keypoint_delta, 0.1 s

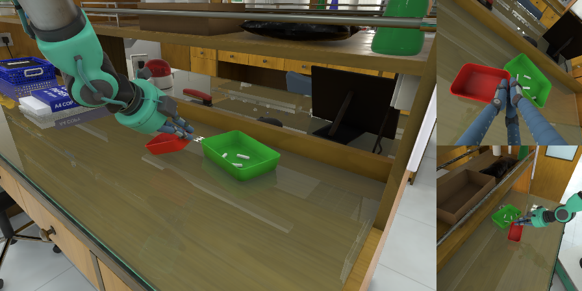R -78 302 665, 46 63 63, 56 -75 35, 7. Camera 1321, 0 45 89, 100 0 0

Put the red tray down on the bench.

R499518490490501502489516491
